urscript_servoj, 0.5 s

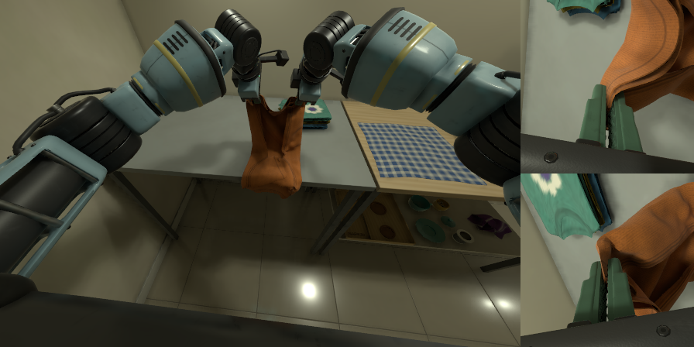R joints 128 11 -88 60 72 -69 -41, 745 -59 1000, 57 10 -82, -82 -1 -57, 4. L joints 118 11 -68 61 57 -79 -45, 744 71 1000, 56 -11 -82, -82 -1 -57, 5. Torso joints 355. Base. Head 6 49. Camera 210 8 1253, 66 7 -75, 10 -99 0
servoj([2.2394, 0.2007, -1.5374, 1.0406, 1.2594, -1.2099, -0.7121]) # right
rq_move(246) # right
servoj([2.0664, 0.1994, -1.1874, 1.0688, 0.9914, -1.3779, -0.7913]) # left
rq_move(244) # left
set_torso([0.355])
set_base([0.000, 0.000, 0.0000])
set_head([0.1003, 0.8511])

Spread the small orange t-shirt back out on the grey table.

servoj([2.2362, 0.1774, -1.5323, 0.9893, 1.2670, -1.2081, -0.7420]) # right
rq_move(248) # right
servoj([2.0718, 0.1830, -1.1843, 1.0233, 0.9943, -1.3657, -0.8170]) # left
rq_move(255) # left
